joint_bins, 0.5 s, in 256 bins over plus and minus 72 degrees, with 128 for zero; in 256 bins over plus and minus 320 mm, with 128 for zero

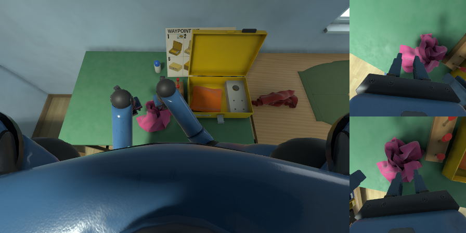R joints -40 10 111 0 -109 -158, 413 68 160, 16 13 -98, 32 -95 -8, 31. L joints -4 -11 134 -5 -110 -152, 385 216 161, 24 7 -97, 44 -90 5, 32. Torso joints 714. Base. Head 0 69. Camera 86 5 834, 36 0 -93, 0 -100 0

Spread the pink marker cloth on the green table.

127 129 125 128 128 129 85 130 128 126 130 130 127 86 128 128 133 128 128 128
